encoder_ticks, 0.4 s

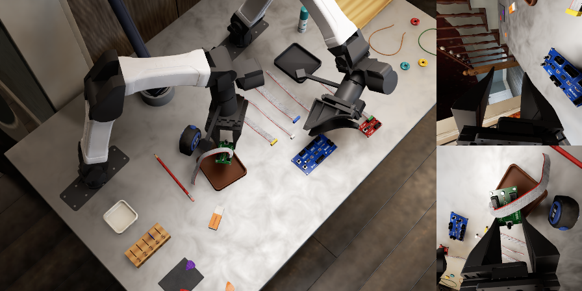R joints 59 19 87 72 100 -62, 299 -40 112, 18 -6 -98, -85 -50 -12, 39. L joints 2 22 104 23 23 19, 433 122 126, 16 -93 -33, 18 36 -92, 51. Camera 684 -456 1246, -31 32 -90, 75 66 -3
2715,2262,3034,2867,3190,1346,39,2074,2293,3234,2313,2309,2268,51

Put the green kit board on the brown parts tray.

2685,2344,2936,2954,3145,1455,29,2074,2293,3234,2313,2309,2269,51
